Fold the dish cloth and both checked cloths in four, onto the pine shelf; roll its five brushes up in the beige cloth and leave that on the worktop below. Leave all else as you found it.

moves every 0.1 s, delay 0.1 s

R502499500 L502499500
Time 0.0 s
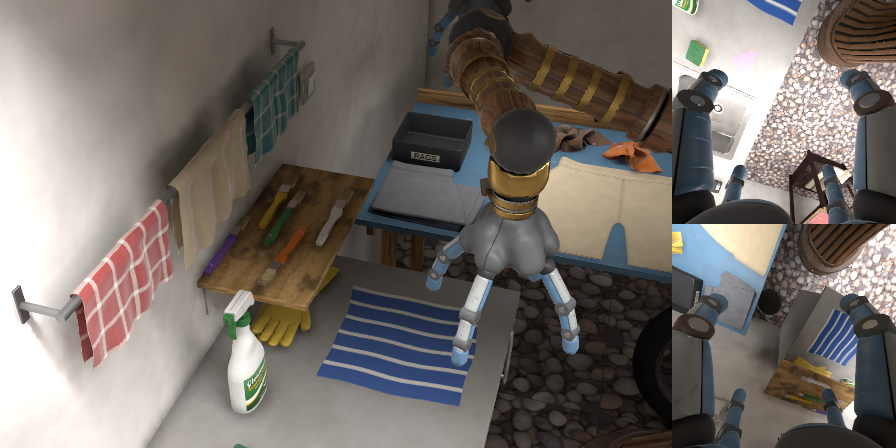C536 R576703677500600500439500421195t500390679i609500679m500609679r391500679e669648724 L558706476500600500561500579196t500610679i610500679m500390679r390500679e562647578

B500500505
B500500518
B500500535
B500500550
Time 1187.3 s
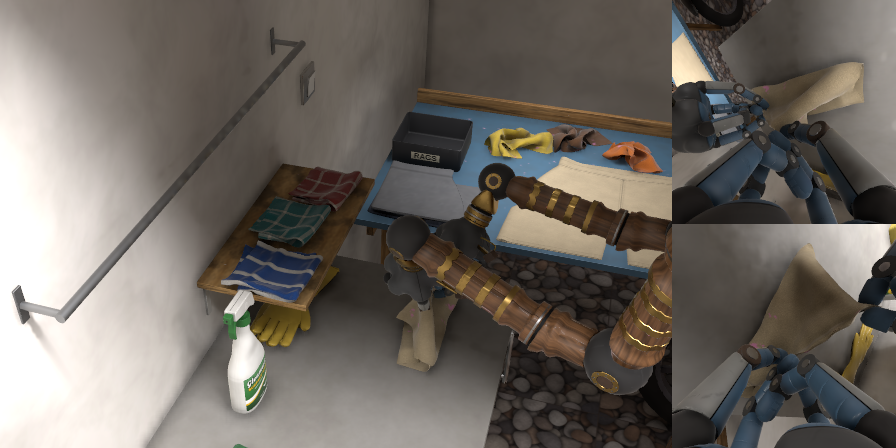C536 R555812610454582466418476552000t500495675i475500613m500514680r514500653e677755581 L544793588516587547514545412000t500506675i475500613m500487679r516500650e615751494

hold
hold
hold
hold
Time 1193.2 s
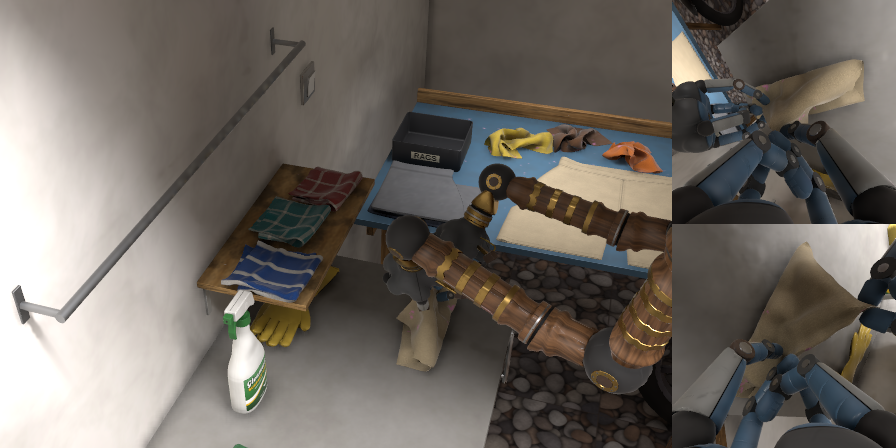C536 R554812610454582466418475552016t500483678i475500613m500519680r514500653e677755581 L543793588516587547514545412000t500506675i475500613m500487679r516500650e615751494

Rt500489501m500506500
Rt500489501m500506500
Rt500489501m500506500
Rt500491500m500506500
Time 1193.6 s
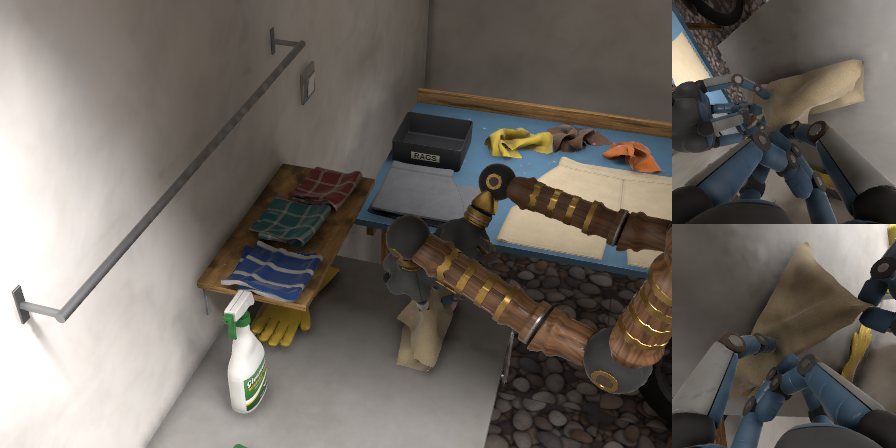C536 R554812610454582466418475552033t500471679i475500613m500524680r514500653e677755581 L543793588516587547514545412000t500506675i475500613m500487679r516500650e615751494

Rt500496499m500506500
Rt500500498
Rt500503497
Rt500504497
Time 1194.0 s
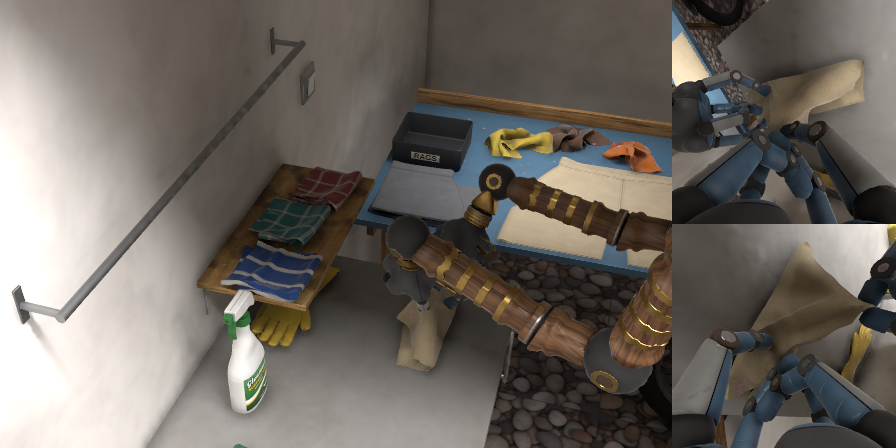C536 R554812610454582466418475552047t500465678i475500613m500532679r514500653e677755581 L543793588516587547514545412000t500506675i475500613m500487679r516500650e615751494

hold
hold
R503495502 L504497497
R505490506 L508494495
R507487509 L511492493
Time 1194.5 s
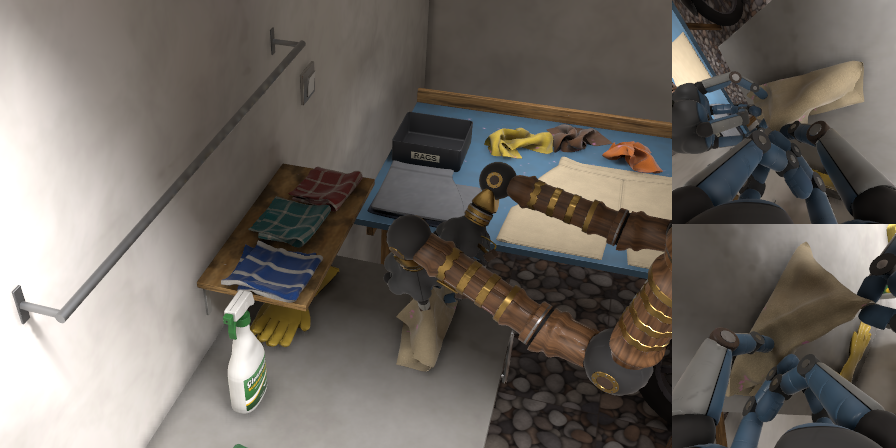C536 R555811611453582466418475552045t500468676i475500613m500532679r514500653e677755581 L544792587516587547514545412000t500506675i475500613m500487679r516500650e615751494

R508486511 L513491493500500500500
R508485511 L513492493
R507486510 L512492494
R505489509 L511494494
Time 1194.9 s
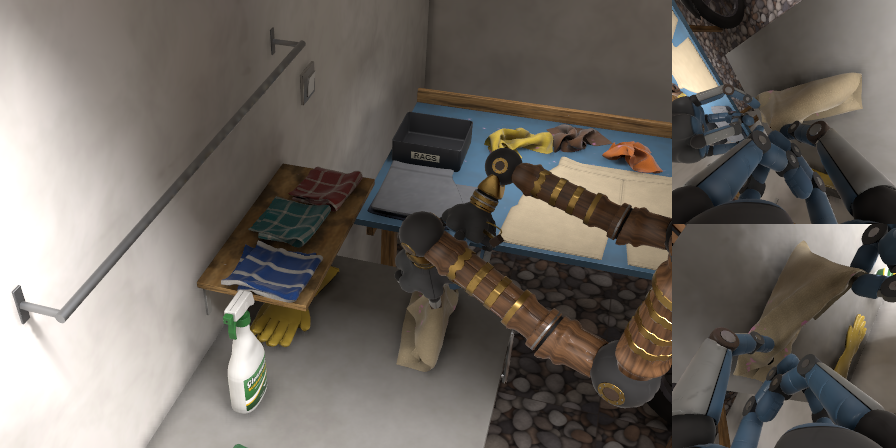C536 R558805616453582466418475552045t500468676i475500613m500532679r514500653e677755581 L549789585516587547514545412000t500506675i475500613m500487679r516500650e617753488

R504491507501498500500 L510496494
R503493505502496499500 L510498495500498500500
R502495504502494499500 L509499495501497500500
R501495503503492500500 L508499496502497500500
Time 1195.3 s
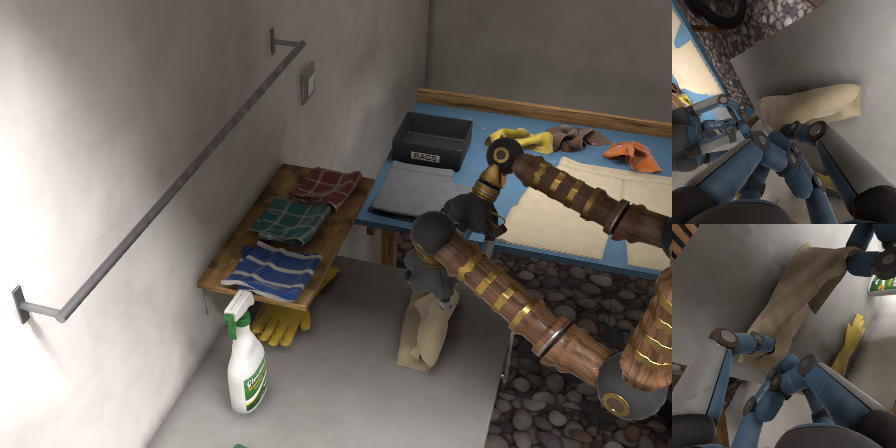C536 R560801620455583466416474548045t500468676i475500613m500532679r514500653e675755581 L554788583515587547516545412000t500506675i475500613m500487679r516500650e618754483

R501496503503492499500 L509500496501497499500
R501496503503491499500 L509500496501496499500
R500495504504491499500 L508501495501496500500
R500495504504491499500 L508501496502496500500
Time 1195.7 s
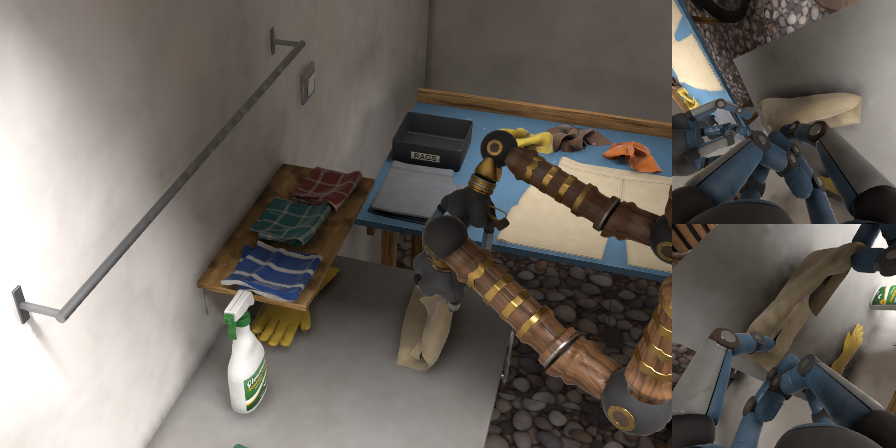C536 R560800621460584464411473537045t500468676i475500613m500532679r514500653e670755583 L557788582513586549521546414000t500506675i475500613m500487679r516500650e619755476

R500495503504490499500 L508500496502496500500
R500496502504490499500 L508501496501496500500
R500497503504490499500 L508501496501495500500
R500497503504490499500 L507501496502495500500
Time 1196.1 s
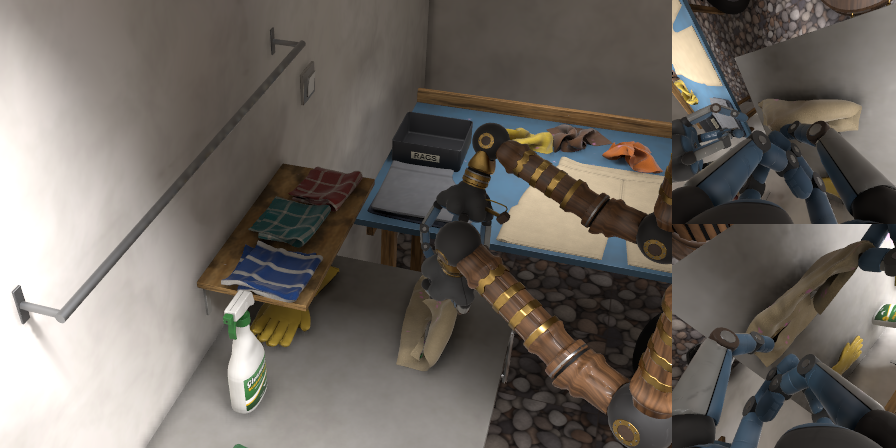C536 R560799623466587464406473522045t500468676i475500613m500532679r514500653e664755584 L560789581509585551526548416000t500506675i475500613m500487679r516500650e619755469

R499497503504490499500 L507502496502495500500
R499496502504489499500 L507502496501495501500
R500497501504489499500 L507501497501495501500e497499484
R499497501504489500500 L507502497502495500500
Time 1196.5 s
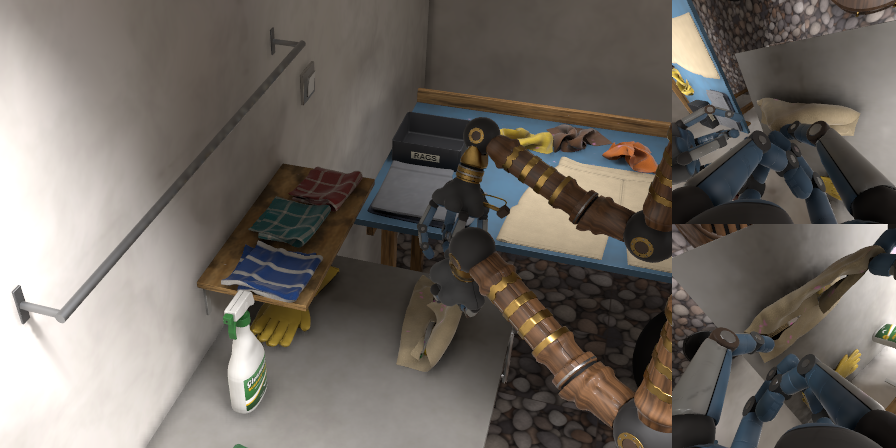C536 R560798625474590464404473503045t500468676i475500613m500532679r514500653e658755585 L563790580504585553533549420000t500506675i475500613m500487679r516500650e619755461

R499498501505489499500 L507502497502495500500
R499498501505489499500 L506502496502495500500
R500498499504489499500 L506502496501495500500
R500499499504489499500 L507502497501495500500
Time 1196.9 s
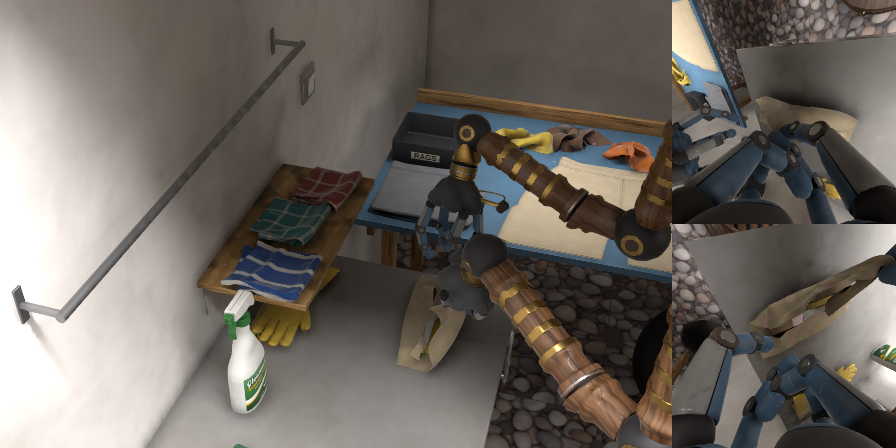C536 R559797626481592466405474484045t500468676i475500613m500532679r514500653e653755586 L565791579499583555539551424000t500506675i475500613m500487679r516500650e618755453

R500499499505489499500 L508502497502495500500
R500498499505489499500 L508502497502496500500
R500499498504488499500 L508502496501496501500
R500499497504488499500 L507502497501496501500
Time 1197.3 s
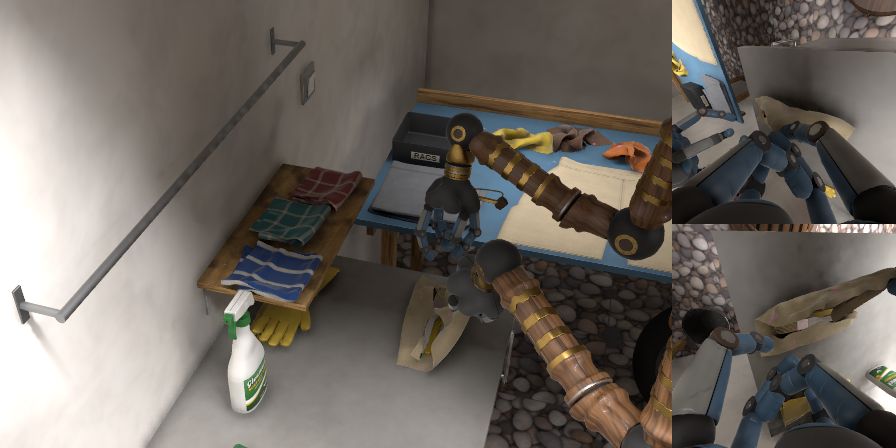C536 R559797626487594469409477466045t500468676i475500613m500532679r514500653e649754586 L568792578495582557545552428000t500506675i475500613m500487679r516500650e618754448

R500499496504489500500 L507503497501496500500
R500499496505489500500 L507503497501496500500
R500499495505489499500 L507502497501496500500
R499499494504490499500 L508503497501496500500
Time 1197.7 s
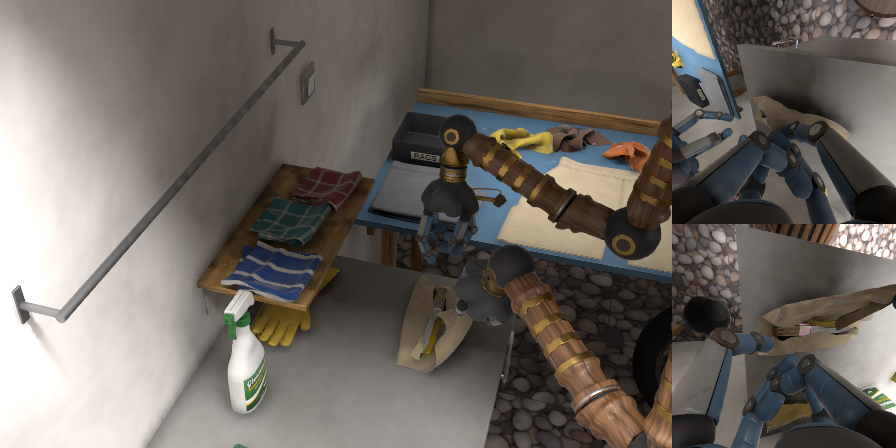C536 R559797625492596473415480451045t500468676i475500613m500532679r514500653e648754586 L570793577492582557549553431000t500506675i475500613m500487679r516500650e618753443

R499500494504490499500 L507503497501496500500
R500500494504489499500 L506503498501496500500
R500500494504490500500 L506503498501496501500
R500500494504490500500 L506503497501496501500
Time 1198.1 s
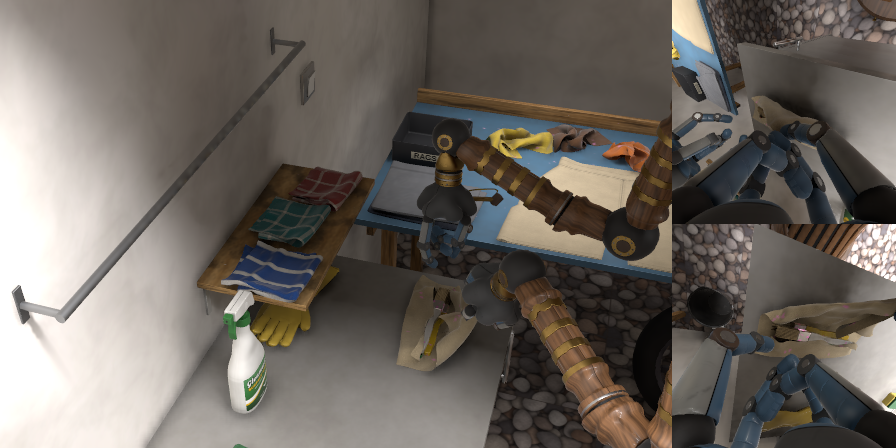C536 R559797623498598479426485435045t500468676i475500613m500532679r514500653e646754585 L573795576487581558553554435000t500506675i475500613m500487679r516500650e619753440

R500500494504490499500 L506503497501496500500
R499500493503491499500 L506503498501496500500
R499500493503491500500 L505503498501497500500
R500500493503491500500 L505503498501497500500
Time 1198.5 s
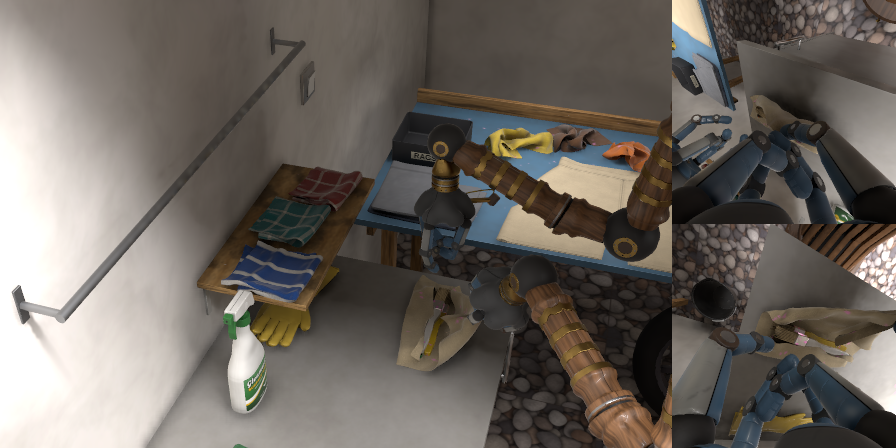C536 R558798621502599484435489425045t500468676i475500613m500532679r514500653e646754584 L575796575484580558557555439000t500506675i475500613m500487679r516500650e619752437

R500500493503492499500 L505503498501497500500
R500500492503492499500 L505503498501497501500
R500501493503492500500 L505503498501497500500e498499496
R500501493503493500500 L504502498501497500500
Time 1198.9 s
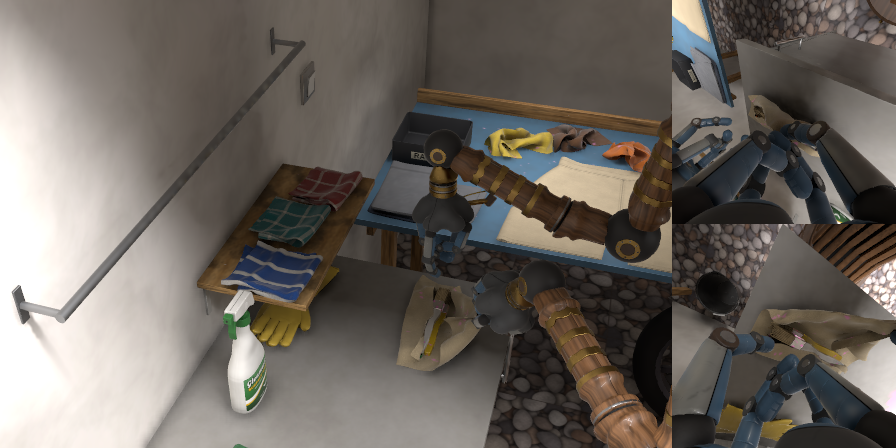C536 R558798618505599489446494416045t500468676i475500613m500532679r514500653e647754583 L577798575481579558560556443000t500506675i475500613m500487679r516500650e620751435

R500501493503493500500 L504502499500497500500
R500501493503494500500 L504502499500497500500
R501501494502494500500 L504502499501498500500
R501500494502494500500 L504502498501498501500
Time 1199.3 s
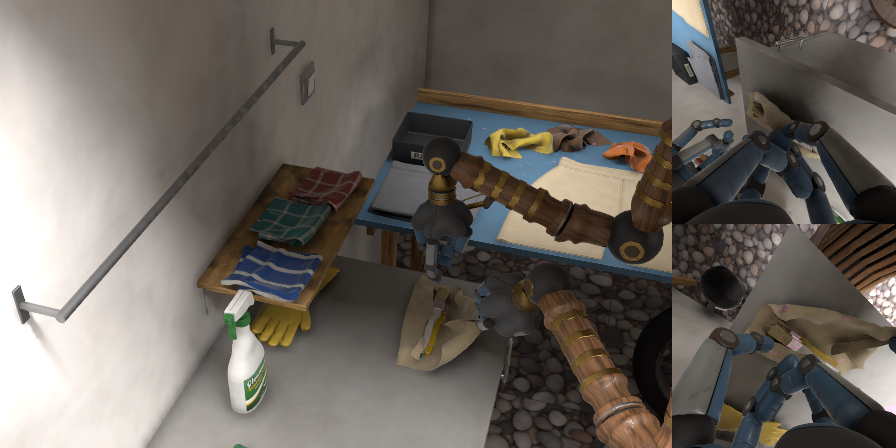C536 R557799615506600494455497411045t500468676i475500613m500532679r514500653e648754583 L578799574478579558562557446000t500506675i475500613m500487679r516500650e620751433

R500500494502495499500 L503502498
R500501494502495499500 L503502499500498500500
R500501495502495500500 L503502499
R501500497 L502500500500499500500
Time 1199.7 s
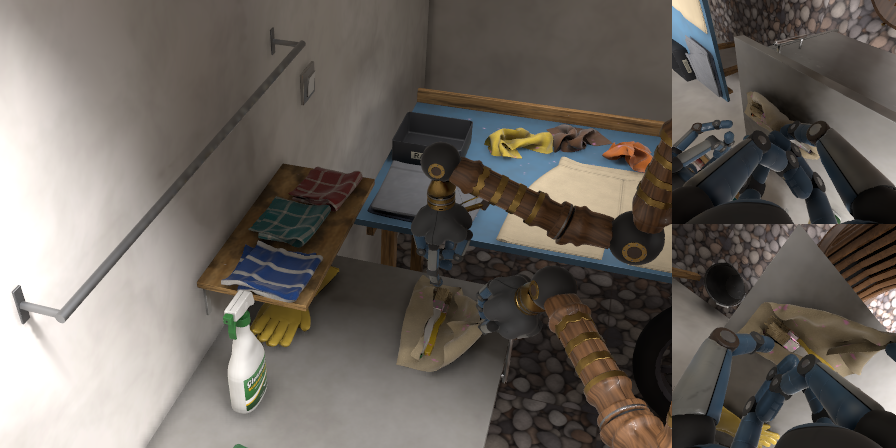C536 R557800613507600498463500407045t500468676i475500613m500532679r514500653e648754582 L579800574476578557563557448000t500506675i475500613m500487679r516500650e621751433

hold
hold
L501500499
hold
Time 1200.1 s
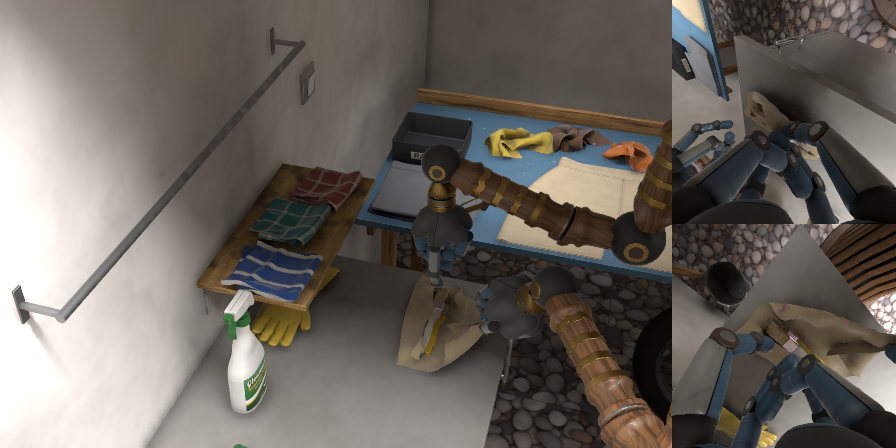C536 R557800612507600499464501407045t500468676i475500613m500532679r514500653e649754582 L579800574476578557564557448000t500506675i475500613m500487679r516500650e621751433

hold
hold
hold
L503502499499500500500
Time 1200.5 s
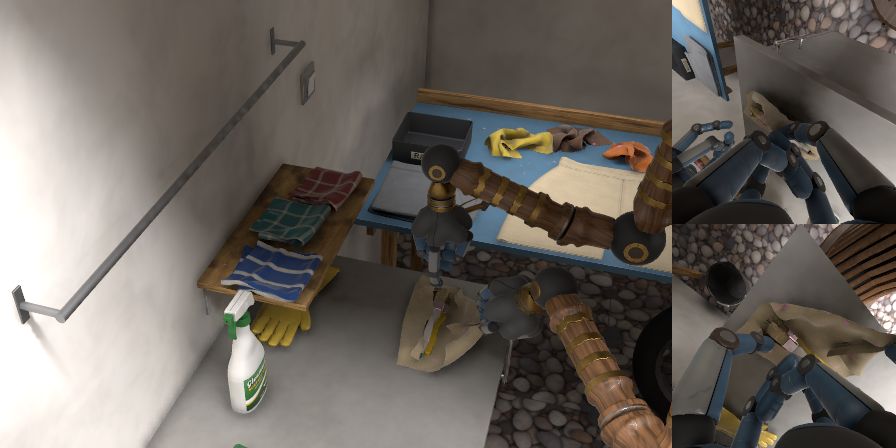C536 R557800612507600498464501407045t500468676i475500613m500532679r514500653e649754582 L579800574476578557564557448000t500506675i475500613m500487679r516500650e621751432

L505504498498500500500
L506506497497501499500
L507508496496501499500
L507510495495501499500
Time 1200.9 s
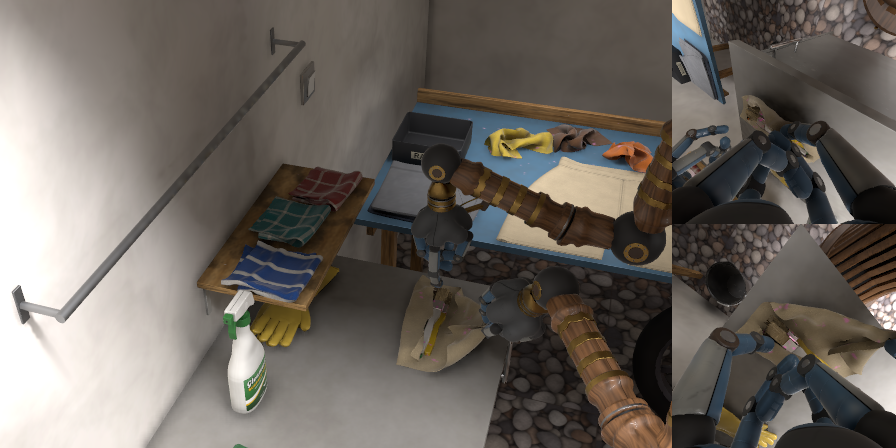C536 R557800612507600498464501407045t500468676i475500613m500532679r514500653e649754582 L581803573477581555564555446000t500506675i475500613m500487679r516500650e621751433

L507512495495501499500
L507513496494501499500
L507512496494501499500
L506512496494501499500
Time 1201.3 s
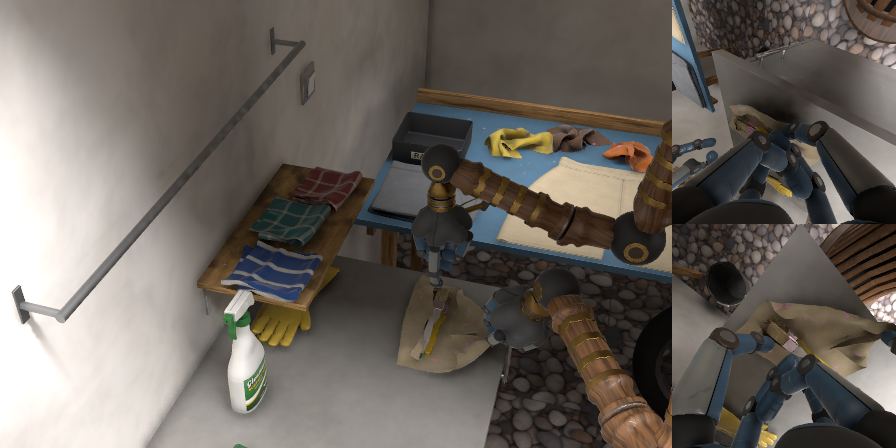C536 R557800612507600498464501407045t500468676i475500613m500532679r514500653e649754582 L583809571479585548564549441000t500506675i475500613m500487679r516500650e621752435

L505512496495501499500
L505511497495501499500
L504510497495500499500
L503509497496500499500
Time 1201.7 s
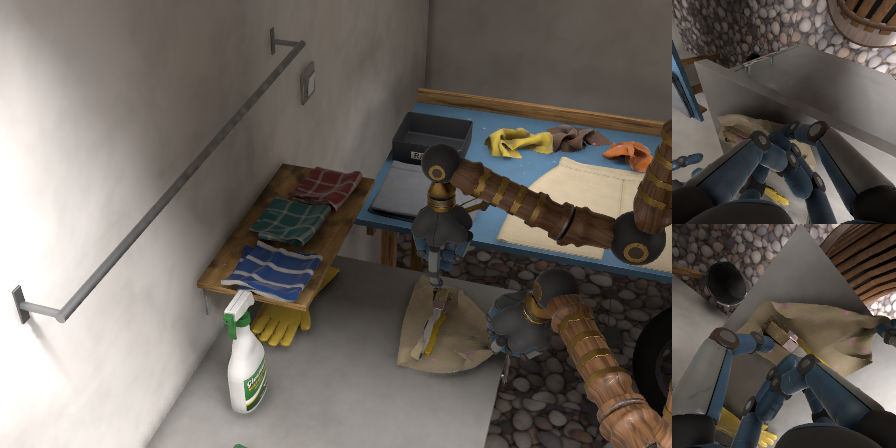C536 R557800612507600498464501407045t500468676i475500613m500532679r514500653e649754582 L585814569481589542563543436000t500506675i475500613m500487679r516500650e621752438

L502506498497500499500
L501503499
L501501499
hold
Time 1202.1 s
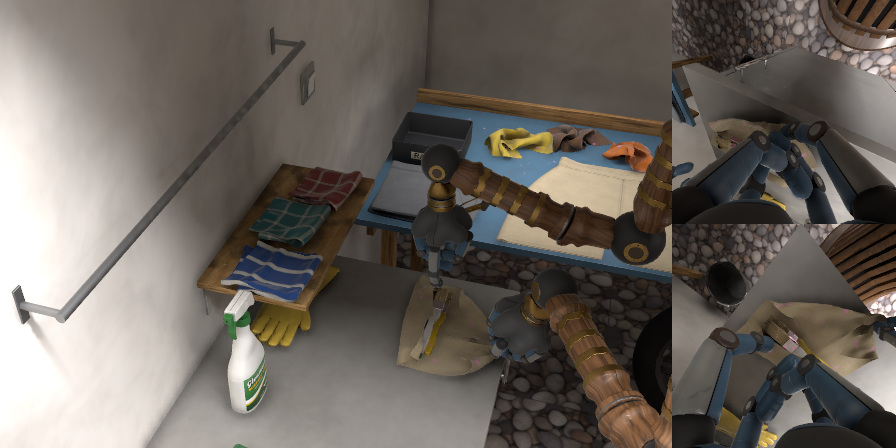C536 R557800613507600498464501407045t500468676i475500613m500532679r514500653e649754582 L586817568482591538564540435000t500506675i475500613m500487679r516500650e621753440

hold
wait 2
Lt500510503m500494501
Lt500511503
Lt500511503
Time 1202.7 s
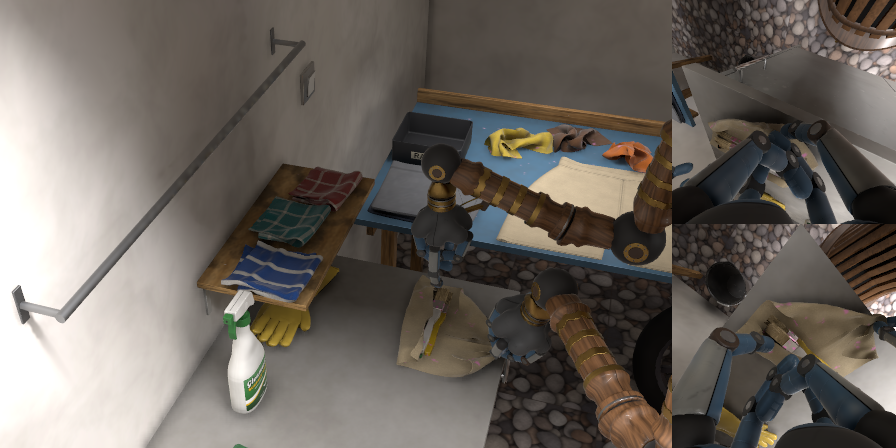C536 R557800613507600498464501407045t500468676i475500613m500532679r514500653e649754582 L586817568482591538564540435003t500509676i475500613m500487679r516500650e621753440

Lt500511502m500494500
Lt500511501m500494500
Lt500511501m500494500
Lt500511501m500494500
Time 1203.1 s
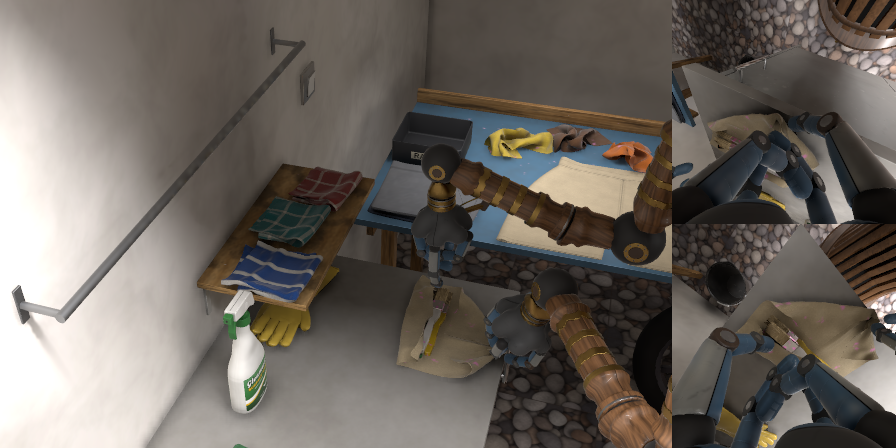C536 R557800612507600498464501407045t500468676i475500613m500532679r514500653e649754582 L586817568482591538564540435025t500524679i475500613m500479680r516500650e621753440

Lt500511501m500494500
Lt500506500m500494500
Lt500502498m500494499
Lt500498497m500494499
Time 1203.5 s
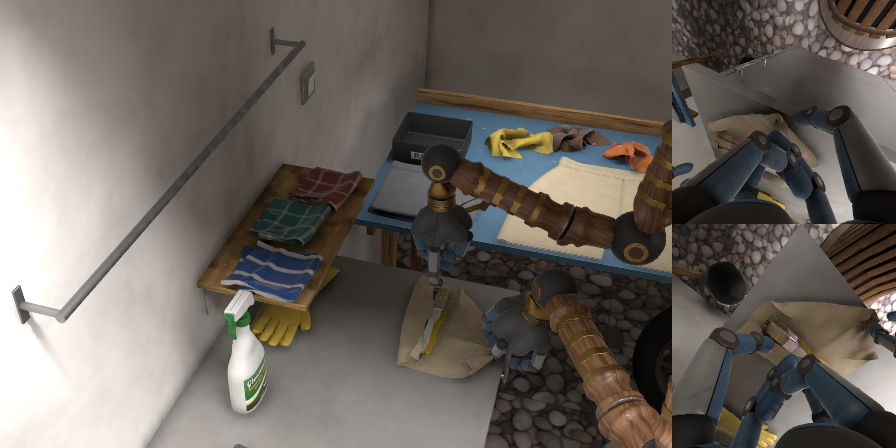C536 R557800612507600498464501407045t500468676i475500613m500532679r514500653e649754582 L586817568482591538564540435043t500535680i475500613m500473680r516500650e621753440

Lt500497497
L501498499t500496497
L503491496e496499496
L505484493
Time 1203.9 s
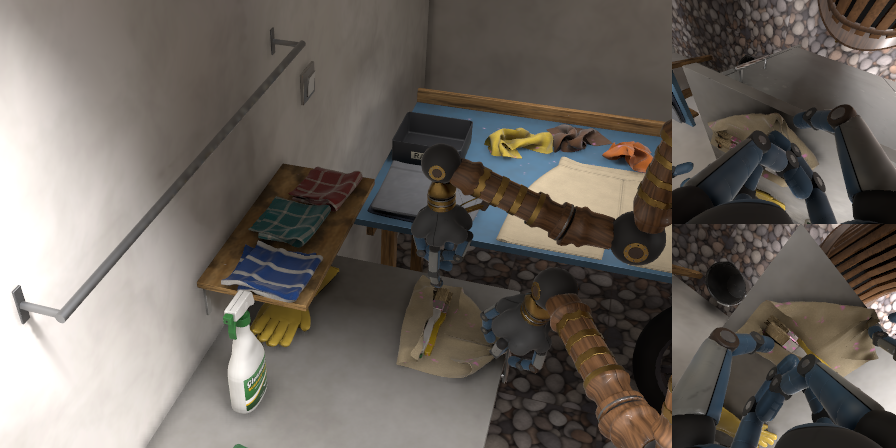C536 R557800613507600498464501407045t500468676i475500613m500532679r514500653e649754582 L586816568482591538564540435044t500531676i475500613m500468679r516500650e621753440

L505480492
L505481492
L502487493500497498500
L499493493500493497500
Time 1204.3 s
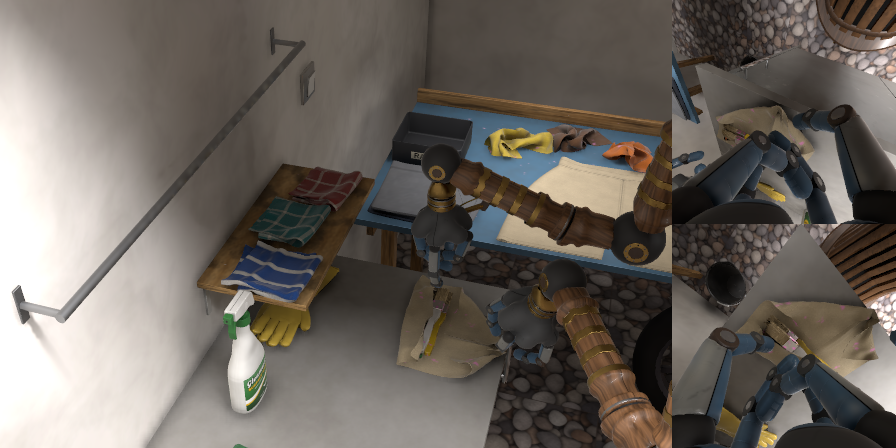C536 R557800612507600498464501407045t500468676i475500613m500532679r514500653e649755582 L588808565482591538565540435043t500530675i475500613m500468679r516500650e620752436

L497495494500491496500
L497495495499490495500
L497495496499489495500
L496495495499489495500
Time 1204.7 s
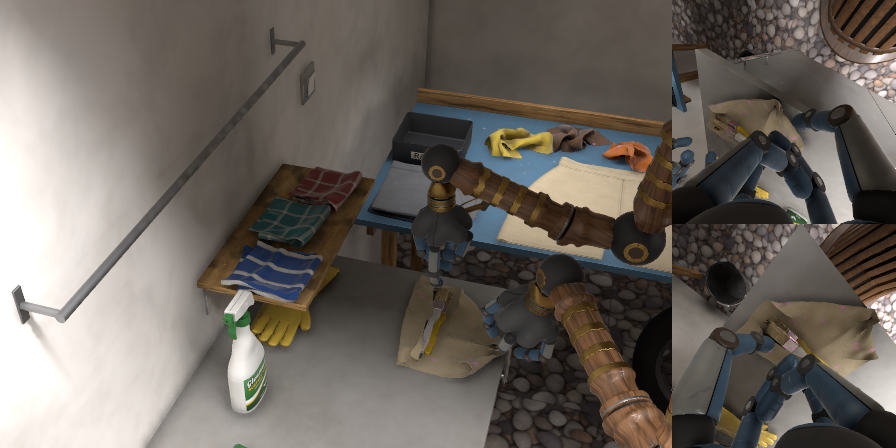C536 R557800612507600498464501407045t500468676i475500613m500532679r514500653e649755582 L586806562483592535576535445043t500530675i475500613m500468679r516500650e622752436

L495495495500488495500
L493495496500487495500
L493496496499487494500
L493497497499487494500
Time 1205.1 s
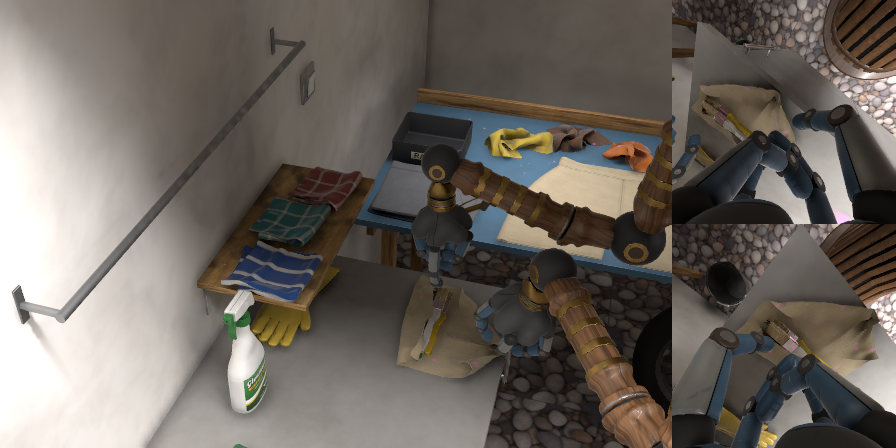C536 R557800612507600498464501407045t500468676i475500613m500532679r514500653e649755582 L583804560484594532588528461043t500530675i475500613m500468679r516500650e624753438

L492498497499487494500
L492497497500487494500
L492497497500486494500e498501509
L492498497499486494500
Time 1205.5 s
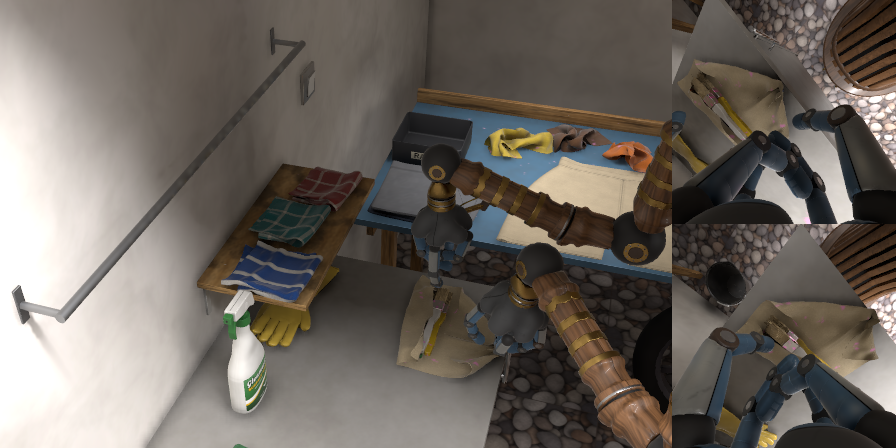C536 R557800613507600498464501407045t500468676i475500613m500532679r514500653e649755582 L580803559487595528596519480043t500530675i475500613m500467679r516500650e625754443

L493499497499487494500
L493500497499487494500
L493500498500487494500
L493499498500487495500
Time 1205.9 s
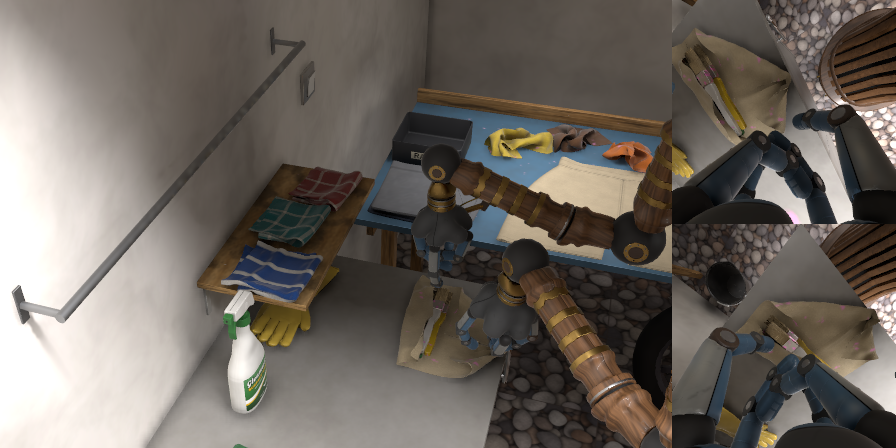C536 R557800612507600498464501407045t500468676i475500613m500532679r514500653e649754582 L577803558491596525599510498043t500530675i475500613m500467679r516500650e625754447

L493499498499488495500
L493500498499489495500
L494501498500489495500
L494500499500489495500
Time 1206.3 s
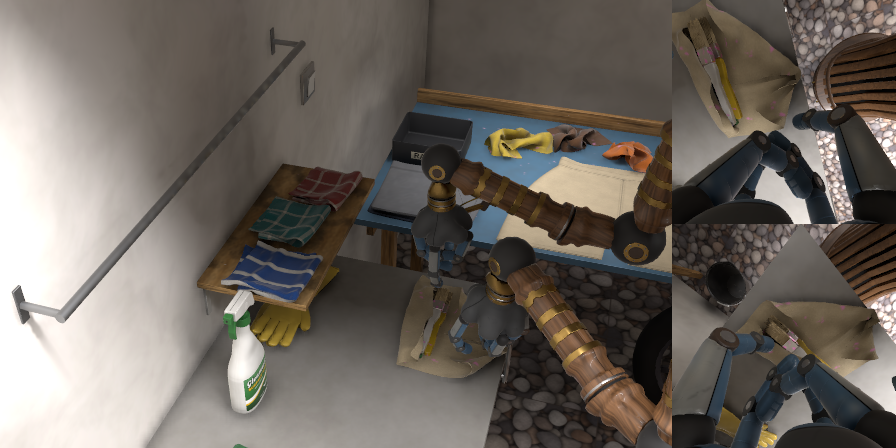C536 R557800613507600498464501407045t500468676i475500613m500532679r514500653e649754582 L573803557495597523598501518043t500530675i475500613m500467679r516500650e625755451

L495500499500490496500
L495501499500491496500
L496501499499492497500
L497500499499493497500
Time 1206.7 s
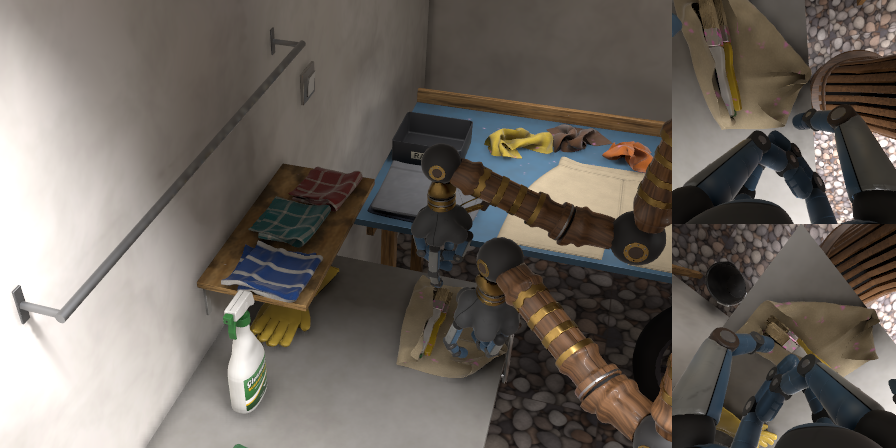C536 R557800613507600498464501407045t500468676i475500613m500532679r514500653e649754582 L570804557498597522595495532043t500530675i475500613m500467679r516500650e625755454

L497500500500494497500
L497501500500495498500
L499500499500497499500
hold
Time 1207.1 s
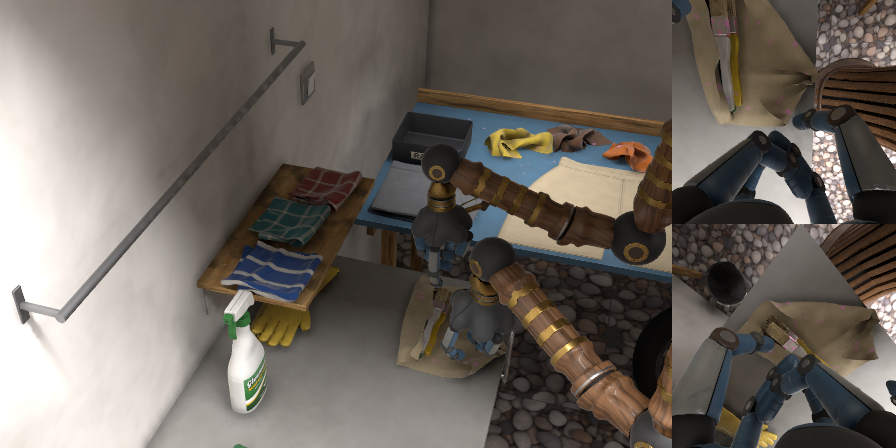C536 R557800613507600498464501407045t500468676i475500613m500532679r514500653e649754582 L569804557500598521591491541043t500530675i475500613m500467679r516500650e624755456

hold
L501500499
hold
L500500500499498500500
L500500502499496500500
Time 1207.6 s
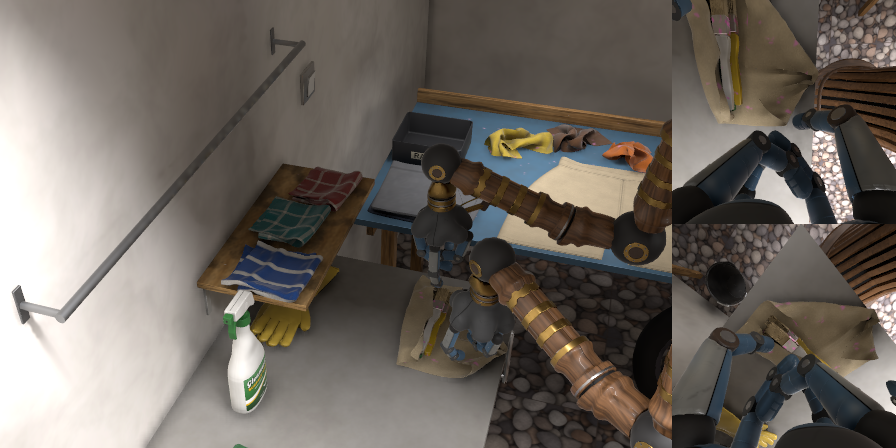C536 R557800612507600498464501407045t500468676i475500613m500532679r514500653e649754582 L568804557500598521590491542043t500530675i475500613m500467679r516500650e624755456

L500500503498495499500
L500500503498494499500
L499501504498493500500
L499502504497492500500
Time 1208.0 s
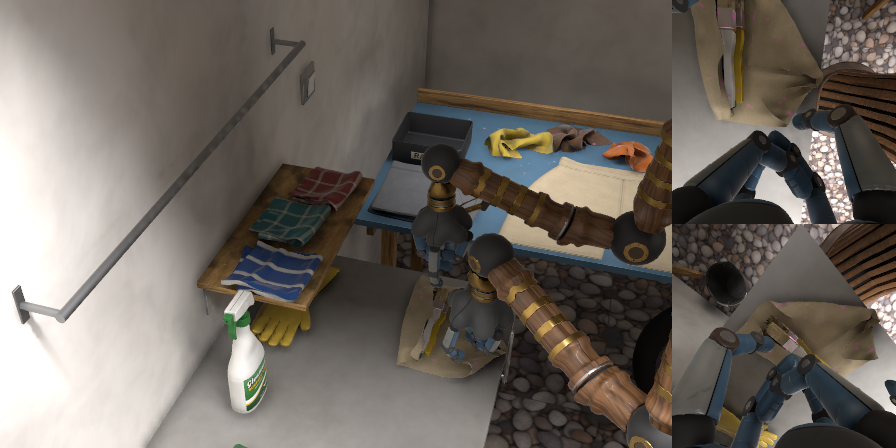C536 R557800613507600498464501407045t500468676i475500613m500532679r514500653e649754582 L568805558499598518586491550043t500530675i475500613m500467679r516500650e624755459

L500503504496491499500
L499504503496491499500
L498504504497491499500
L498506504497491499500
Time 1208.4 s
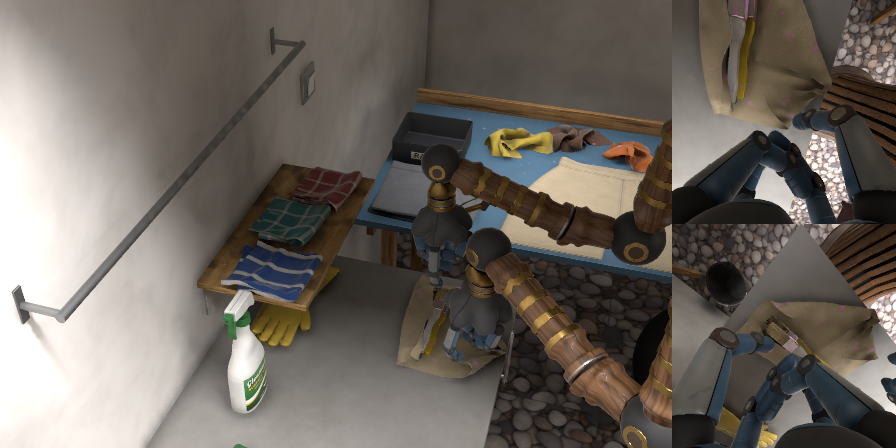C536 R557800613507600498464501407045t500468676i475500613m500532679r514500653e649754582 L567806560499599513578493562043t500530675i475500613m500467679r516500650e623755464

L499507504497491500500
L499507504496491500500
L499507503497492500500
L499509503498494499500
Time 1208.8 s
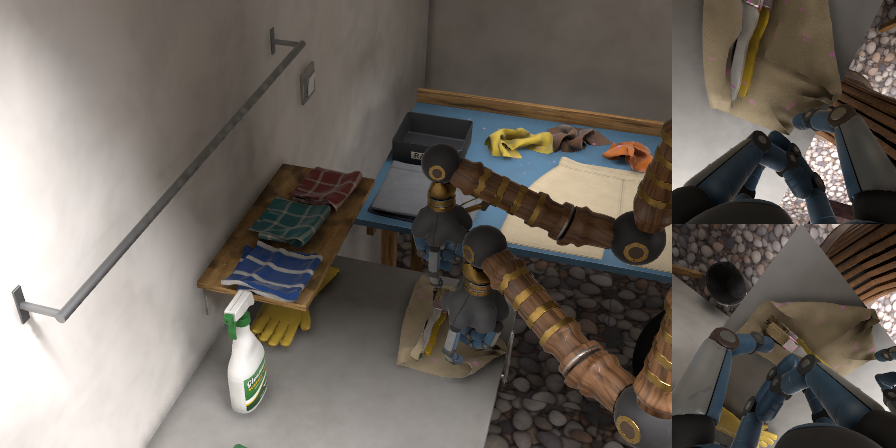C536 R557800613507600498464501407045t500468676i475500613m500532679r514500653e649754582 L566810562498600507569496572043t500530675i475500613m500467679r516500650e622755469

L498514502
L498517501500499500500
L499517500
L499514500
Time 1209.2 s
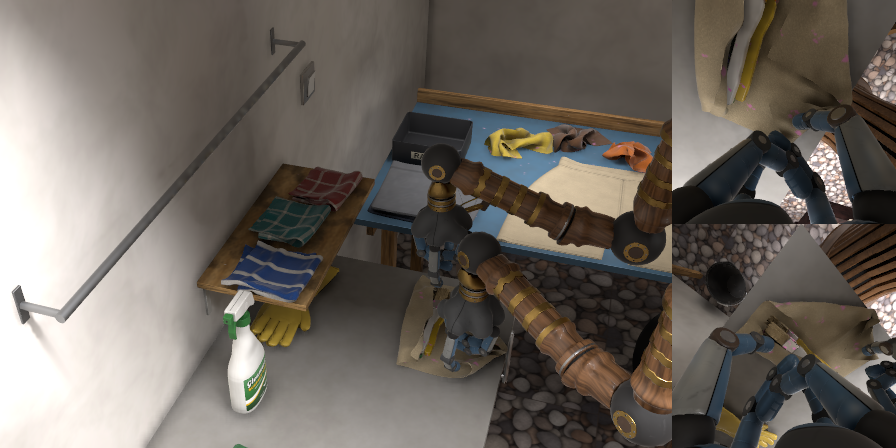C536 R557800613507600498464501407045t500468676i475500613m500532679r514500653e649754582 L565816563499600505566497575043t500530675i475500613m500467679r516500650e621755471

L500508500
hold
hold
hold
Lt500495504m500506500
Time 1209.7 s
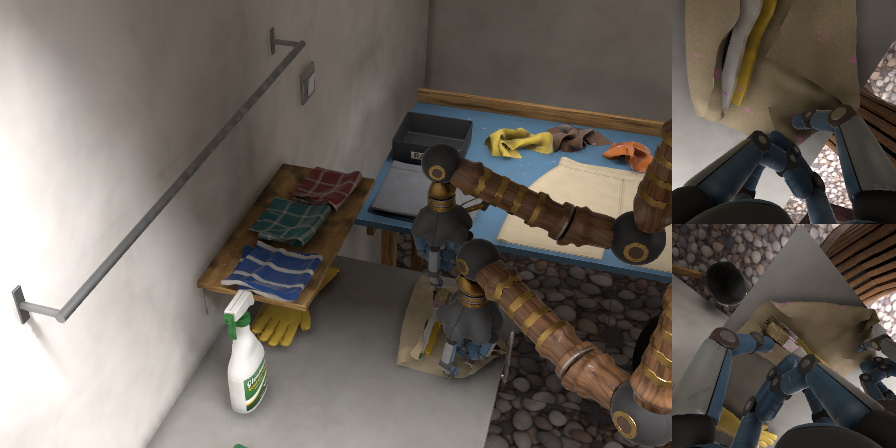C536 R557800613507600498464501407045t500468676i475500613m500532679r514500653e649754582 L565820563499600506566497575043t500530675i475500613m500467679r516500650e621755471

hold
Lt500495504m500506500
Lt500494502m500506500
Lt500491500m500506500
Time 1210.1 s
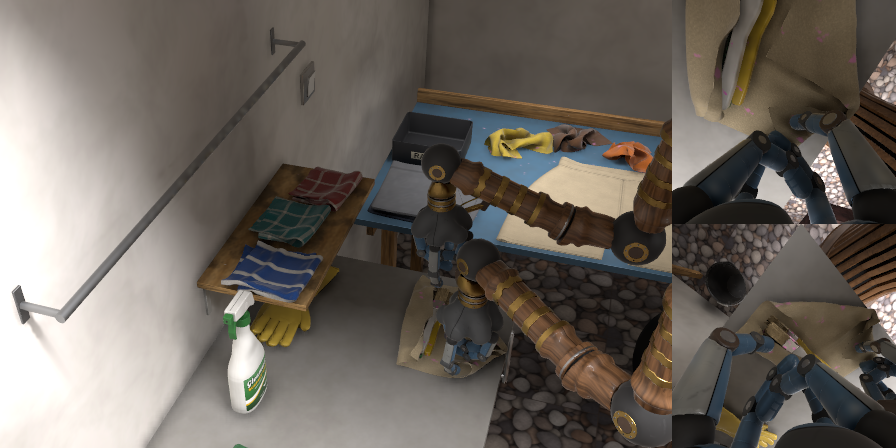C536 R557800613507600498464501407045t500468676i475500613m500532679r514500653e649754582 L565820563498600506566497575032t500525680i475500613m500473679r516500650e621755471

Lt500488498m500506500
Lt500485495m500506500
Lt500485494m500506500
Lt500489495m500506500
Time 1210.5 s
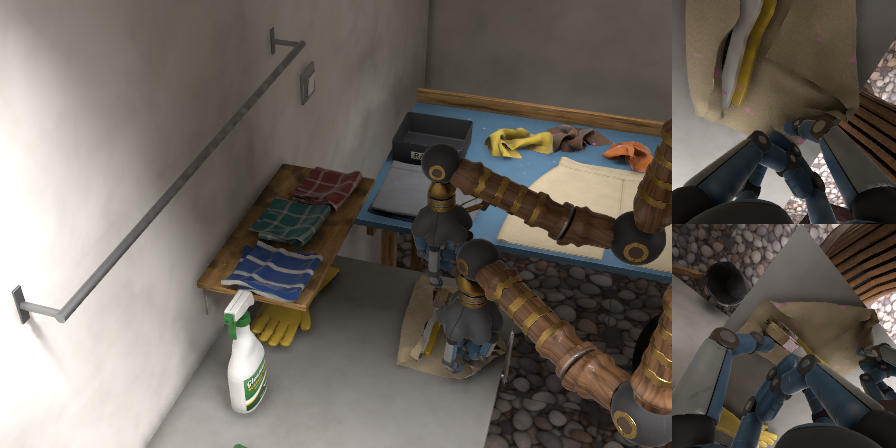C536 R557800613507600498464501407045t500468676i475500613m500532679r514500653e649754582 L565820563498600506566497575011t500510677i475500613m500480679r516500650e621755471

Lm500507499
Lm500508498
Lt500499499m500509496
Lm500510495
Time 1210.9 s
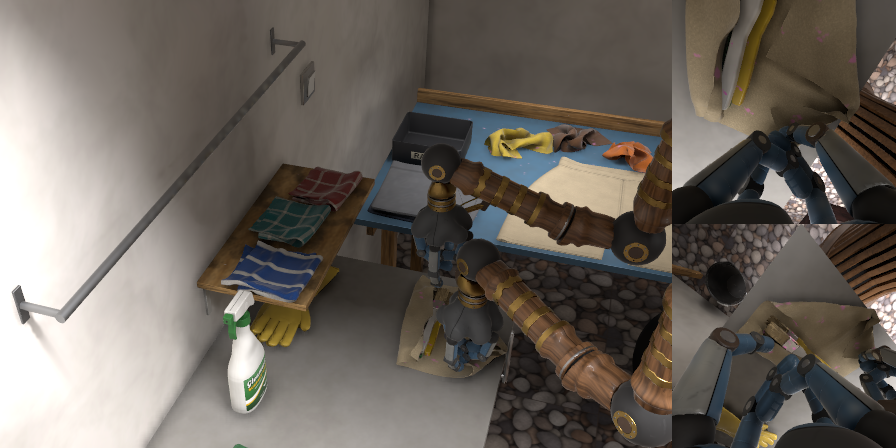C536 R557800613507600498464501407045t500468676i475500613m500532679r514500653e649754582 L565820563498600506566497575000t500503674i475500613m500486679r516500650e621755471

Lm500510495
Lm500510495
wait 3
L501497498501503501500
L502495496502506501500
L503493494502508501500
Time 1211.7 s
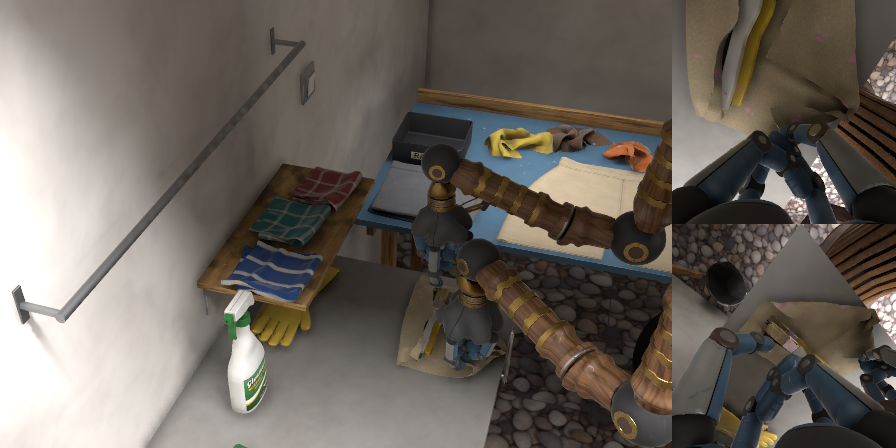C536 R557800613507600498464501407045t500468676i475500613m500532679r514500653e649754582 L565819563498600506567497574000t500504674i475500613m500488679r516500650e621755470

L503492494502509502500
L504492494503510502500
L505492493504511502500
L505493492504512502500
